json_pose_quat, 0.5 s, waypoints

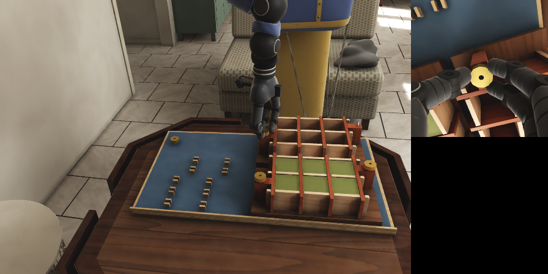R 839 -162 872, 0 0 -100, -92 39 0, 18, tips 0 -21 176, 15 19 177, -15 20 177. Camera 1769 -151 1493, -81 -16 -57, -14 99 -8
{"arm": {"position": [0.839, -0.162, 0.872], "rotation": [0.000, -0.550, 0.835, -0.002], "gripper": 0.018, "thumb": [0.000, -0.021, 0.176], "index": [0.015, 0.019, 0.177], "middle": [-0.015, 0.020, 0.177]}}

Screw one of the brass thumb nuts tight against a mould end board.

{"arm": {"position": [0.836, -0.162, 0.871], "rotation": [0.000, -0.085, 0.996, -0.001], "gripper": 0.003, "thumb": [0.000, -0.016, 0.174], "index": [0.015, 0.014, 0.176], "middle": [-0.015, 0.015, 0.176]}}
